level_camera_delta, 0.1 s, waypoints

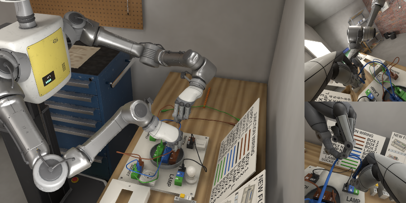R 65 803 885, 19 94 28, 90 -5 -44, 0, tips 17 40 134, 17 61 135, 7 48 68, -11 47 60. L 83 731 941, -20 94 -29, 51 35 79, 0, tips 19 -47 123, 20 -58 125, 7 -48 68, -11 -46 60. Base. Camera 966, -2 56 83, 100 3 0

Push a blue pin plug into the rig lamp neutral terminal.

R510503491500519499500t504536482i507465480m500500500r500500500 L521513496500500499501t502483491i502516490m500500500r500501501 B500500500
